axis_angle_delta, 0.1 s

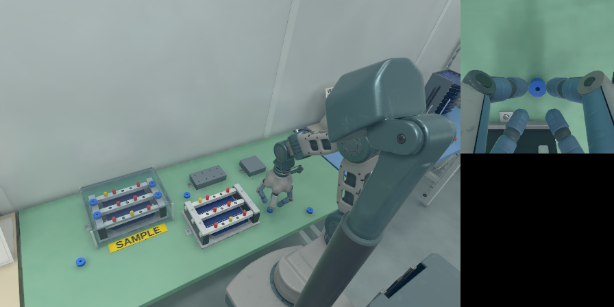R 361 -156 60, 0 0 -100, -69 72 1, 37, tips 0 -28 157, 28 0 158, 0 28 158, -28 0 158. Base. Camera -150 453 921, 62 -45 -64, -52 -85 10

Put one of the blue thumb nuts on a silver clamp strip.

position: 0.1 0.1 -1.3; rotation: -0.44 -0.88 -0.16 0.3; gripper: 3.8; index: 0.0 0.0 0.0; middle: 0.0 0.0 0.0; ring: -0.1 0.0 0.0
base: 0.0 0.0 0.0
